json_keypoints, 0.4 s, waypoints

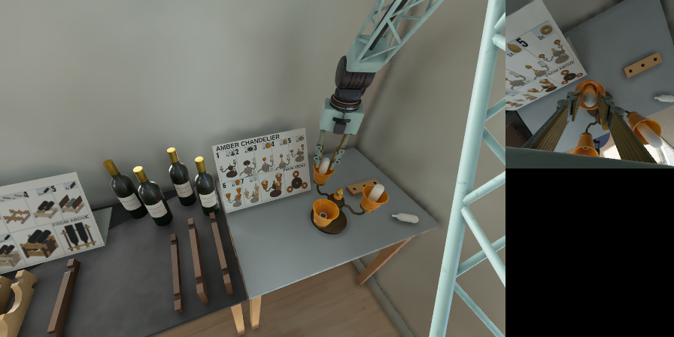R 729 131 229, 0 0 -100, 2 -100 0, 41. Base. Camera 59 233 780, 69 20 -69, 28 -96 0
{"arm": {"points": [728.9, 131.0, 349.4, 728.2, 161.3, 229.4, 729.3, 100.6, 229.4]}, "base": [0.0, 0.0, 0.000]}

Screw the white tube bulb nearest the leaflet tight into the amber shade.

{"arm": {"points": [729.1, 131.2, 349.2, 709.9, 154.7, 229.2, 748.0, 107.4, 229.3]}, "base": [0.0, 0.1, 0.000]}
